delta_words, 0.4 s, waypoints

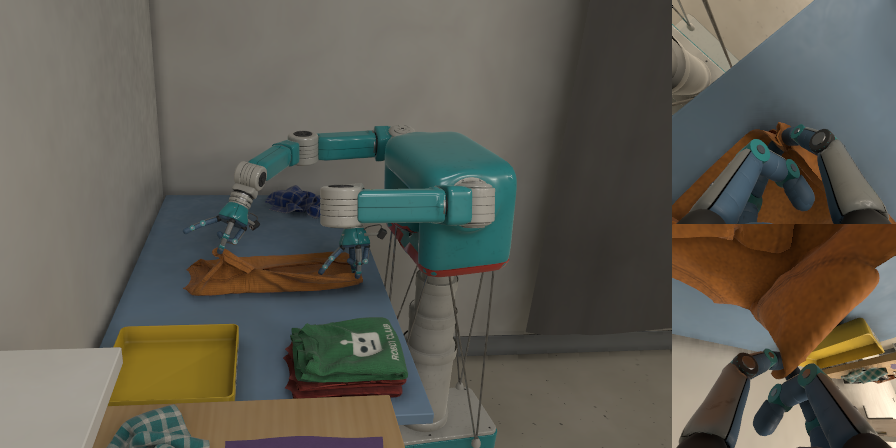R -270 661 1389, -30 76 -58, 22 -53 -82, 1, tips 0 -6 122, -17 0 79, 0 8 122, -98 0 106. L 87 745 1444, 10 91 -40, 20 -41 -89, 2, tips 0 6 122, -17 0 79, 0 -9 122, -98 0 106. Base. Camera 786, 2 38 92, 100 -4 0

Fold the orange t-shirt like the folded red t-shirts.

R left 7 down 11 away 32 tipnear 5 cw 5 tipright 7 close 1t500506496i500500501m500493497r500500500 L left 2 away 10 tipnear 6 tipright 1 close 2t500493496i500500500m500508496r500500500 B500500500
